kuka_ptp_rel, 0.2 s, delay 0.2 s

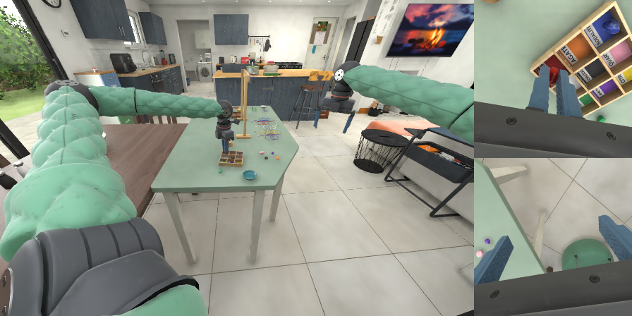R joints 100 4 -87 61 97 -98 58, 909 160 190, 0 0 -100, 0 -100 0, 110. L joints -37 106 30 110 99 -78 8, 652 565 40, 0 0 -100, -34 -94 0, 10. Torso joints 450. Camera 131 62 469, 64 52 -56, 63 -78 0

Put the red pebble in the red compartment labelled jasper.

L: PTP_REL {A1 0.07, A2 -0.06, A3 -0.02, A4 0.03, A5 -0.02, A6 -0.06, A7 -0.02}
L: GRIP(25.9)
